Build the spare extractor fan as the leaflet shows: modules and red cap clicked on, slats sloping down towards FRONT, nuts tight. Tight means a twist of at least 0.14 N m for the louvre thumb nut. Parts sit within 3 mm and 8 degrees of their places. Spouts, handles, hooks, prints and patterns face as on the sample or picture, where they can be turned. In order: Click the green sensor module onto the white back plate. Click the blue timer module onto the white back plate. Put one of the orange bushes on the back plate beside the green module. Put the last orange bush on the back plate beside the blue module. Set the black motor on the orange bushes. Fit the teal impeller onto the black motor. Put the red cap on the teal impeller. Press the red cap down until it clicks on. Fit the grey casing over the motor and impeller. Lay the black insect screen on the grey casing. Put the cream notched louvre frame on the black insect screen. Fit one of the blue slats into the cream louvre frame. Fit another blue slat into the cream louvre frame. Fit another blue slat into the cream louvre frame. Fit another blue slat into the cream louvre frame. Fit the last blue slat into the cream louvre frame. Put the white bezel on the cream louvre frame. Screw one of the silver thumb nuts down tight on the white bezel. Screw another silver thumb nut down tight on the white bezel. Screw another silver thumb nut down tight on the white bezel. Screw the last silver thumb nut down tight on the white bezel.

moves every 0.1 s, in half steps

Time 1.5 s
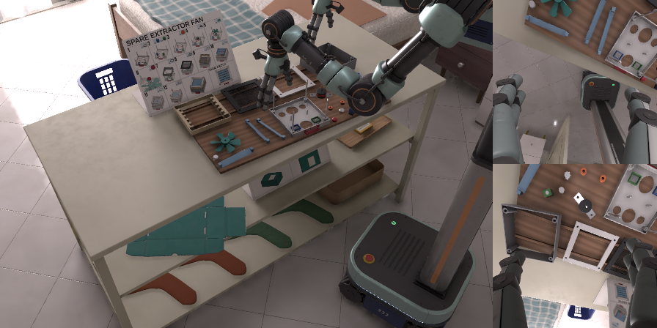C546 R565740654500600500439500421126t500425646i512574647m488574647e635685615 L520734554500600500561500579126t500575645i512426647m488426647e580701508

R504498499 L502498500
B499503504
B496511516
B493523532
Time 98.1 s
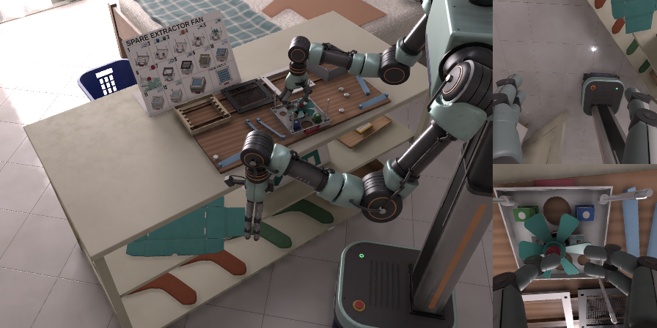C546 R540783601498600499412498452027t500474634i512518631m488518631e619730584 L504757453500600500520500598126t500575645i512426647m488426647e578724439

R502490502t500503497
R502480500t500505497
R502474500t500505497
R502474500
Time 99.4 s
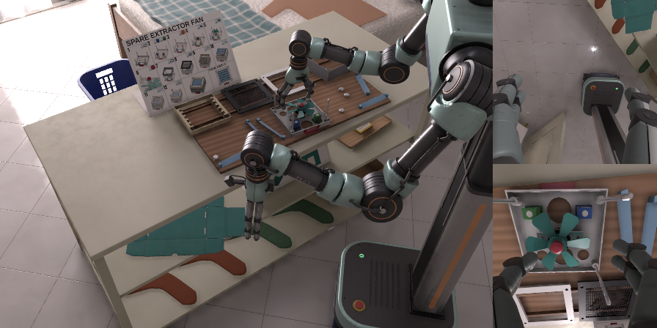C546 R540778601498600499412498452096t500443642i512556645m488556645e618730585 L504757453500600500520500598126t500575645i512426647m488426647e578724439

Rt500457485i500544485m500543485
Ri500523488m500523488
Rt500491493i500509493m500510493
Ri500504497m500505497
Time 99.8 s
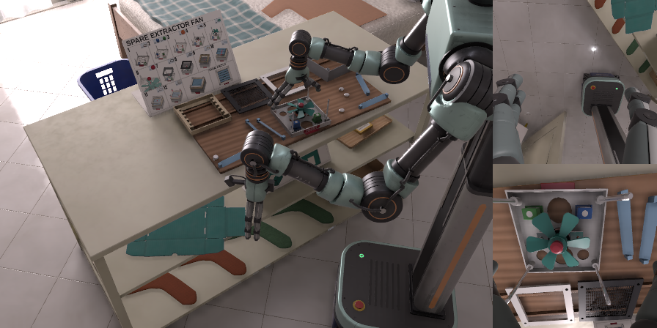C546 R540778601498600499412498452126t500401627i512601630m488601630e618730585 L504757453500600500520500598126t500575645i512426647m488426647e578724439

R502496502500502500500t500498499i500501499m500500499
R505486505
R509476514500508500500
R520472534500518500500m500501499
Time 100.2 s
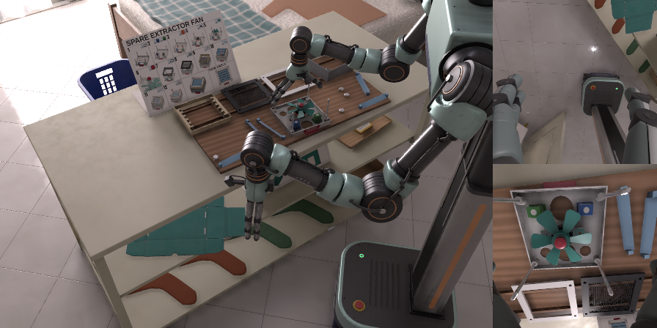C546 R541775603498600499411498455126t500398626i512601629m488598631e619729586 L504757453500600500520500598126t500575645i512426647m488426647e578724439

R531476559498528500500
R543488585498538502500m500503498
R551498601498546502500
R554506605496548501500
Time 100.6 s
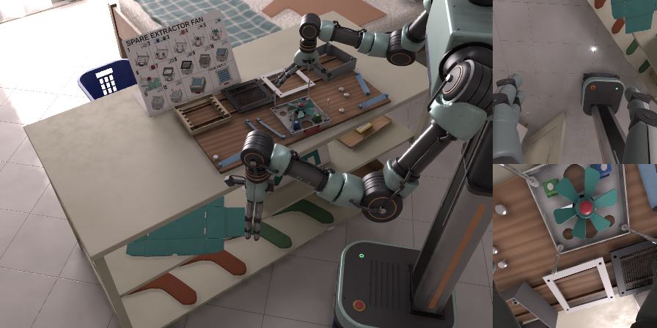C546 R549772619497600499402497480126t500398626i512601629m488600630e628725603 L504757453500600500520500598126t500575645i512426647m488426647e578724439

R555510609496550501500
R554512607498550500500
R555512609498550500500
R554512607498550500500
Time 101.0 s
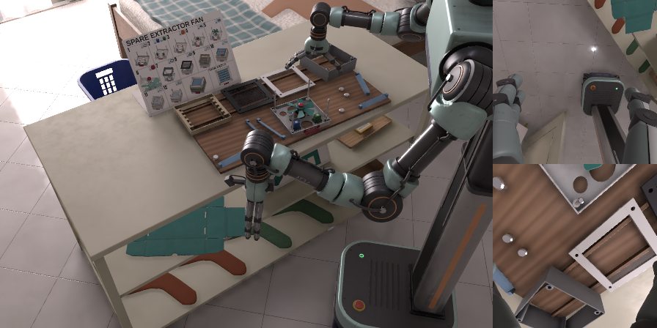C546 R560775643496600498402497518126t500398626i512601629m488601630e639714621 L504757453500600500520500598126t500575645i512426647m488426647e578724439

R554512605498548500500
R554512605498548500500
R554512605498548500500
R552512603498548498500
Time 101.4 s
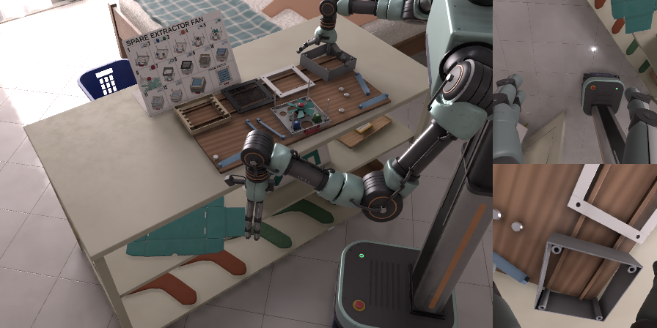C546 R573779669495600497417498556126t500398626i512601629m488601630e643705630 L504757453500600500520500598126t500575645i512426647m488426647e578724439

R548514598498546498500
R543516585498540500500
R534516562498530500500
R523514538500518500500
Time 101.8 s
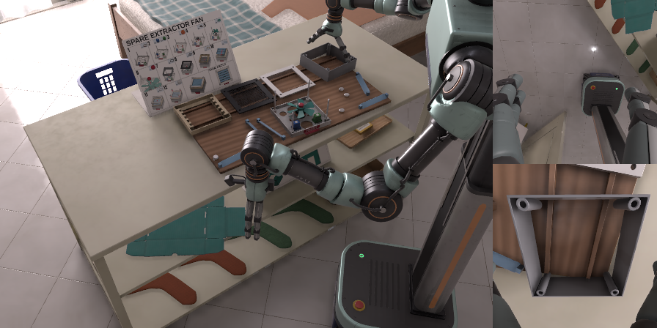C546 R581782686495600496435500576126t500398626i512601629m488601630e637701632 L504757454500600500520500598126t500575645i512426647m488426647e578724439

R515512521502510500500
R506506507
hold
hold
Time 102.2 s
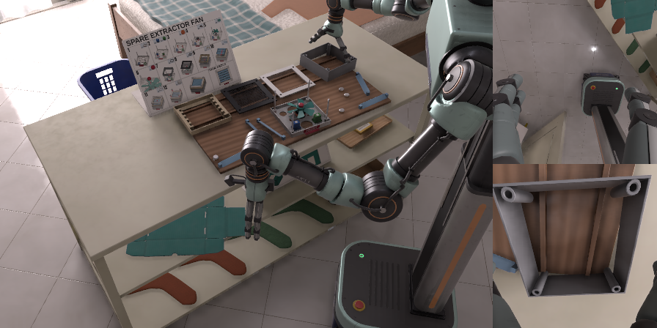C546 R582784688495600497437499578126t500398626i512601629m488601630e634701632 L504757453500600500520500598126t500575645i512426647m488426647e578724439

hold
hold
R503496497
R503494495
hold
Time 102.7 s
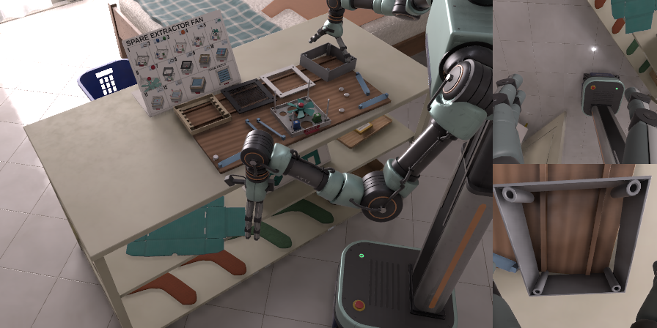C546 R582784688495600497437499578126t500398626i512601629m488601630e635701632 L504757454500600500520500598126t500575645i512426647m488426647e578724439

hold
hold
R502504498
R501510496
R501518496500502498500
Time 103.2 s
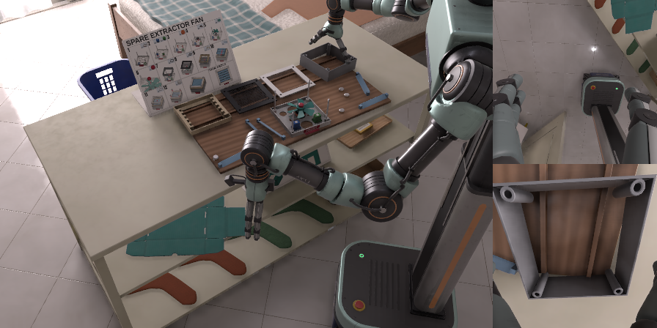C546 R582786687495600497437499578126t500398626i512601629m488601630e634702632 L504757454500600500520500598126t500575645i512426647m488426647e578724439

R502520498
R501518496500500500500
R502510498
R502504498
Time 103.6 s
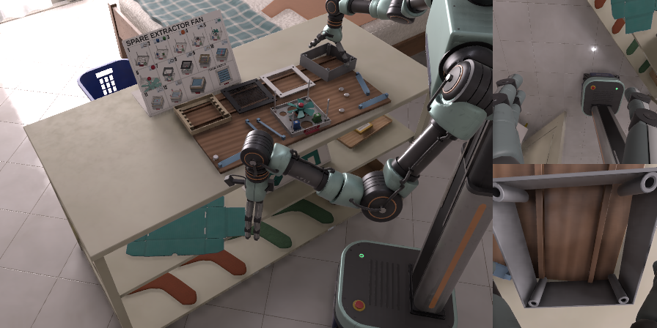C546 R582789687495600496437500578126t500398626i512601629m488601630e631703630 L504757454500600500520500598126t500575645i512426647m488426647e578724439

hold
hold
Rt500504503i500495503m500495503
Rt500505504i500494503m500494503
Rt500505504i500494503m500494503
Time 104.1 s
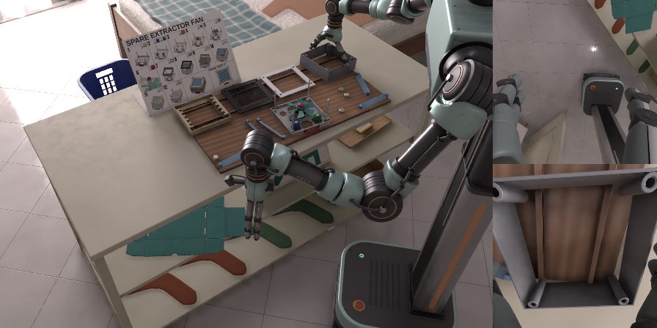C546 R582790687495600496437500578126t500401628i512597632m488597632e630703630 L504757453500600500520500598126t500575645i512426647m488426647e578724439

Rt500505504i500494503m500494503
Rt500505504i500495504m500494504
Rt500504504i500494504m500494504
Rt500504504i500495504m500495504
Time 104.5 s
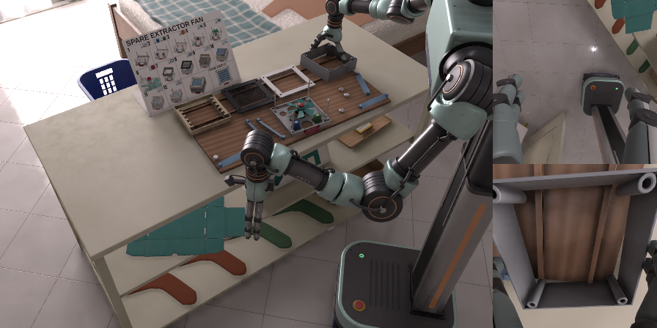C546 R582789687495600496437500578126t500406633i512590636m488590636e630703630 L504757453500600500520500598126t500575645i512426647m488426647e578724439

Rt500500499i500499501m500499500
Rt500504502i500497501m500498501
Rt500509505i500493504m500494503
Rt500512507i500490505m500491505
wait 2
R502490498
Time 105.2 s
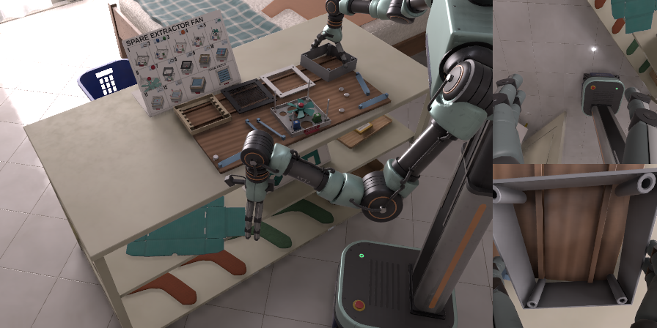C546 R582789687495600496437500578126t500407633i512589637m488589636e630703630 L504757453500600500520500598126t500575645i512426647m488426647e578724439

R502480498
R502462500
R504450499
R503454497
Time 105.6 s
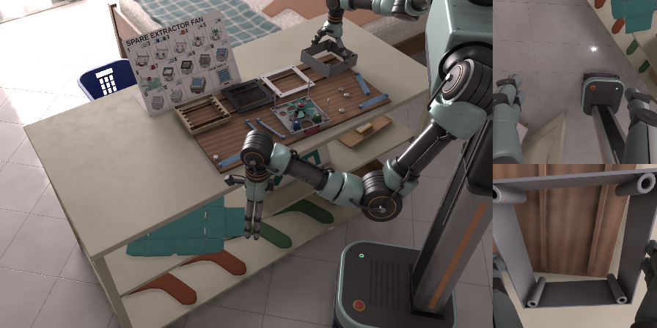C546 R582783687495600496437500578126t500407633i512589637m488589637e635701632 L504757454500600500520500598126t500575645i512426647m488426647e578724439

R503468495
R501484496
hold
hold
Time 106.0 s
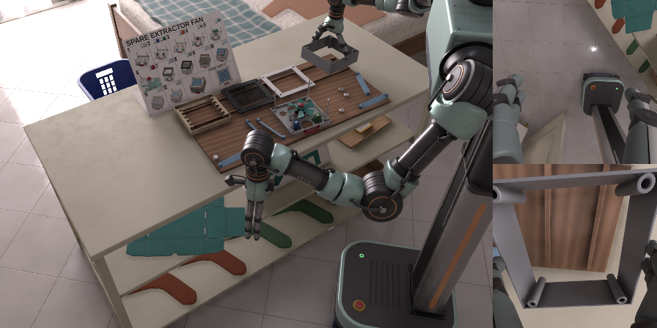C546 R582780687496600496437500578126t500407633i512589637m488589637e638700633 L504757453500600500520500598126t500575645i512426647m488426647e578724439

hold
R502494498
B508502500
B521506500
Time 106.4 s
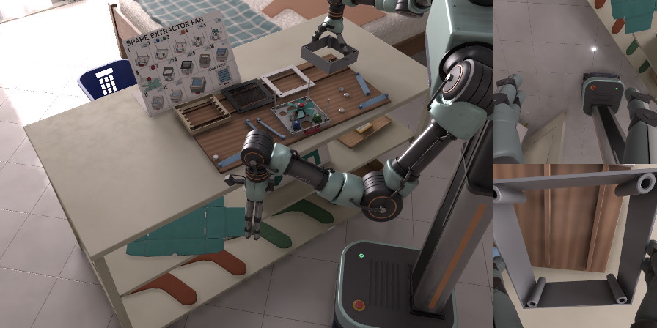C546 R581779687495600496437500578126t500407633i512589637m488589637e636700633 L504756454500600500520500598126t500575645i512426647m488426647e577724439

B536509500
B546512500
B552513500
B550513501
